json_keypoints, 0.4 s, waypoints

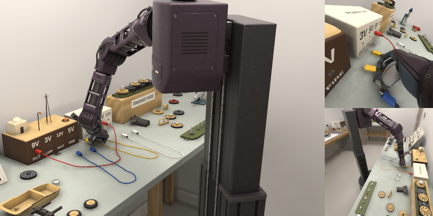R 268 -532 5, 27 -29 -92, -74 -68 0, 0, tips 14 29 89, 18 43 90, 6 37 58, -8 34 52, -17 33 47. Base. Camera 324 968 664, -21 -92 -32, -98 22 2
{"arm": {"points": [235.6, -497.2, 114.9, 275.1, -524.7, 4.5, 260.4, -538.3, 4.5], "thumb": [14.1, 29.0, 89.1], "index": [18.2, 42.6, 90.3], "middle": [5.7, 36.8, 57.7], "ring": [-8.2, 34.1, 51.8], "little": [-17.4, 33.1, 46.7]}, "base": [0.0, 0.0, 0.000]}

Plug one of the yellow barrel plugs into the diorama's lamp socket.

{"arm": {"points": [277.4, -429.7, 159.7, 320.4, -453.4, 49.8, 305.3, -466.5, 48.6], "thumb": [15.3, 34.2, 88.1], "index": [17.6, 37.5, 88.5], "middle": [5.7, 36.8, 54.0], "ring": [-8.1, 34.1, 49.2], "little": [-17.6, 34.2, 43.8]}, "base": [0.1, -0.2, 0.000]}
